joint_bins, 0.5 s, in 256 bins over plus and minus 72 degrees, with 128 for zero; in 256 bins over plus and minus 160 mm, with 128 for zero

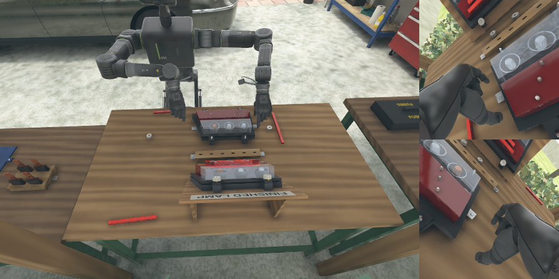R joints 105 9 -92 93 58 -78 76, 538 87 53, 1 1 -100, 98 21 1, 43, tips 15 4 124, 15 80 111, 6 44 74, -10 40 66, -21 39 59. L joints 124 73 -116 89 85 -51 19, 573 463 49, 0 0 -100, -100 -1 0, 47, tips 15 -5 125, 15 -89 126, 6 -43 74, -10 -40 66, -21 -39 60. Torso joints 175. Base. Camera 1292 204 783, -63 2 -77, 3 100 -1

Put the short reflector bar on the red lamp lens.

127 144 128 159 125 114 147 51 130 143 115 130 119 128 128 128 128 128 128 128 128 128 128 128 128 128 128 128 128 128 124 128 128 128 128 128 128 128 128 128 128 128 128 128 128 128 128 128 128 128
